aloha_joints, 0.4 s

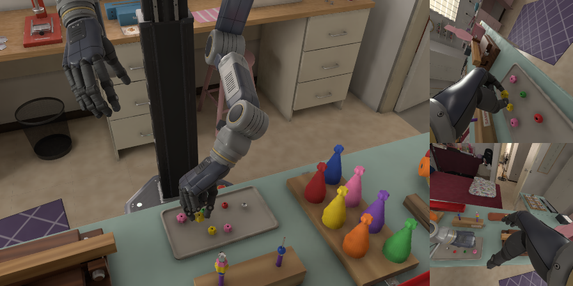R joints -12 3 13 142 9 -96 24, 389 -155 330, 21 36 -91, 96 -25 12, 96, tips 15 -12 123, 21 106 124, 4 106 125, -13 107 122, -28 104 102. L joints -55 21 51 70 24 -64 -101, 477 -32 47, 34 -3 -94, 0 100 -3, 8, tips 15 -31 124, 15 -63 125, 6 -44 68, -9 -40 60, -21 -40 54. Torso joints 682. Base. Camera 984 -130 684, -74 20 -64, 25 97 0
[-0.968, 0.360, 0.897, 1.225, 0.423, -1.119, -1.754, 0.08, 0.015, -0.031, 0.124, 0.015, -0.063, 0.125, 0.006, -0.044, 0.068, -0.009, -0.040, 0.060, -0.021, -0.040, 0.054, -0.201, 0.051, 0.231, 2.476, 0.153, -1.676, 0.419, 1.00, 0.015, -0.012, 0.123, 0.021, 0.106, 0.124, 0.004, 0.106, 0.125, -0.013, 0.107, 0.122, -0.028, 0.104, 0.102, 0.682, 0.000, 0.000, 0.000]

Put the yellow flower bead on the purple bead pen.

[-0.812, 0.514, 0.915, 1.284, 0.283, -1.280, -1.705, 0.00, 0.016, -0.042, 0.121, 0.017, -0.052, 0.122, 0.006, -0.044, 0.064, -0.009, -0.041, 0.057, -0.021, -0.041, 0.051, -0.202, 0.049, 0.231, 2.476, 0.153, -1.674, 0.419, 1.00, 0.015, -0.012, 0.123, 0.021, 0.106, 0.124, 0.004, 0.106, 0.125, -0.013, 0.107, 0.122, -0.028, 0.104, 0.102, 0.683, 0.000, 0.000, 0.000]
